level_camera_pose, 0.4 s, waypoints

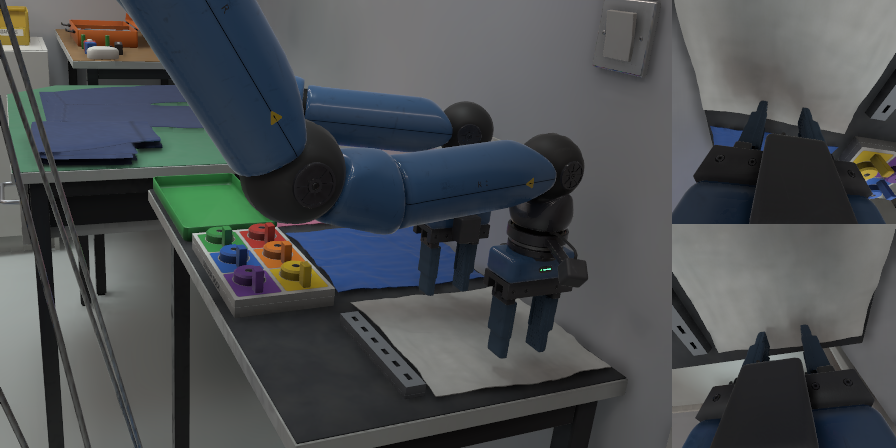R 254 432 814, -1 100 0, 92 1 40, 47. L 186 432 979, 0 100 0, -92 0 -39, 46. Base. Camera 472, 2 34 94, 100 -7 0
R563608453499600500592501540047 L546608495500600500408500461046 B500500500

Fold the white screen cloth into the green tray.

R563615453500600500592500540047 L547615495500600500408500461046
